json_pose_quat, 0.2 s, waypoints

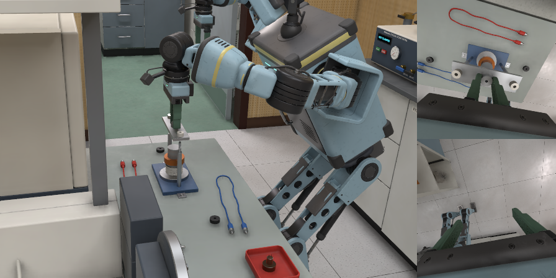R 305 -421 215, 0 0 -100, 0 -100 0, 110. L 585 260 178, 0 0 -100, -2 -100 0, 23. Base. Camera 901 1500 716, -29 -86 -42, -95 30 4
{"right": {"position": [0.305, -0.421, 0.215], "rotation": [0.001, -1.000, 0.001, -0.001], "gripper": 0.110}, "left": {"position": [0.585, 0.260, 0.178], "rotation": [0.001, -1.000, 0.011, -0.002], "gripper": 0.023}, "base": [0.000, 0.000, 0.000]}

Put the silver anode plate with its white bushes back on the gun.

{"left": {"position": [0.585, 0.260, 0.175], "rotation": [0.001, -1.000, 0.007, -0.002], "gripper": 0.013}}
